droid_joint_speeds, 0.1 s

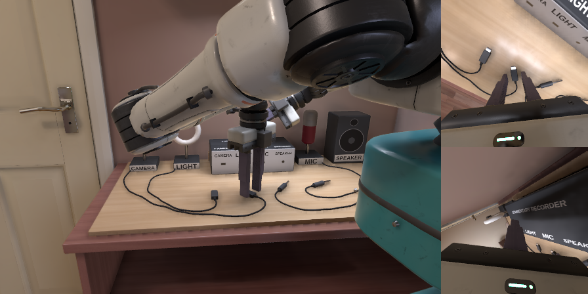R joints 86 12 -111 51 -19 34 -136, 654 81 129, 24 81 -54, -61 -30 -73, 0. L joints 60 30 -69 97 65 -98 89, 457 130 33, 0 1 -100, 48 -88 -1, 37. Torso joints 390. Base. Camera -162 397 369, 91 -27 -32, -29 -96 -1

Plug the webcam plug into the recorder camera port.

[0.00, 0.00, 0.00, 0.00, 0.00, 0.00, 0.00, 1.00, -0.03, 0.00, -0.01, -0.01, -0.03, 0.03, -0.01, 0.71, 0.000, 0.000, 0.000, 0.00]
